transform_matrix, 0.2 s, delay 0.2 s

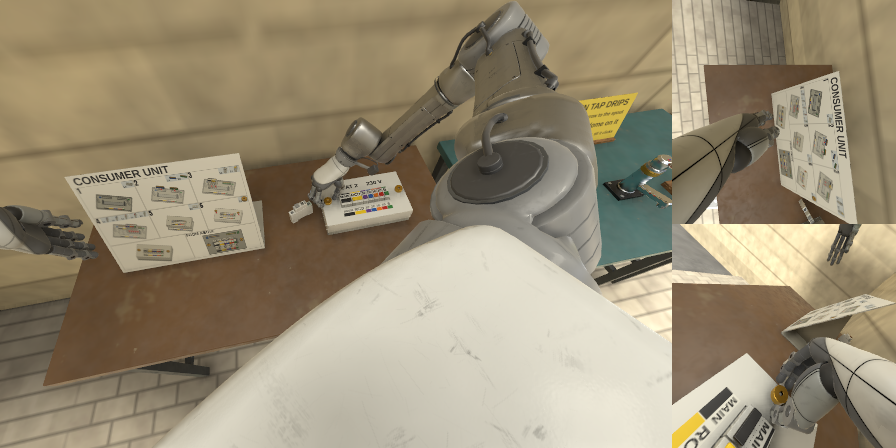R 493 -380 78, 2 0 -100, 33 94 1, 32, tips 15 27 134, 25 75 135, 7 75 135, -11 44 71. L 618 83 354, 15 -88 -45, -27 -48 84, 40, tips 30 -104 101, 29 -155 104, 5 -166 111, -19 -156 105. Base. Head -43 58. Camera 104 -48 760, 38 -36 -85, -69 -73 0
right matrix: -0.944 0.330 0.017 0.493 0.330 0.944 0.003 -0.380 -0.015 0.009 -1.000 0.078; gripper: 0.032; thumb: 0.015 0.027 0.134; index: 0.025 0.075 0.135; middle: 0.007 0.075 0.135; ring: -0.011 0.044 0.071
left matrix: 0.952 -0.268 0.148 0.618 0.002 -0.478 -0.878 0.083 0.307 0.836 -0.454 0.354; gripper: 0.040; thumb: 0.030 -0.104 0.101; index: 0.029 -0.155 0.104; middle: 0.005 -0.166 0.111; ring: -0.019 -0.156 0.105
base: 0.000 0.000 0.000
head: -0.756 1.018

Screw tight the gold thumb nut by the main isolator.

right matrix: -0.864 -0.504 0.002 0.493 -0.504 0.864 0.002 -0.380 -0.003 0.001 -1.000 0.079; middle: 0.007 0.074 0.135
left matrix: 0.952 -0.269 0.148 0.617 0.002 -0.477 -0.879 0.083 0.307 0.837 -0.453 0.354; thumb: 0.031 -0.104 0.101; middle: 0.005 -0.165 0.111
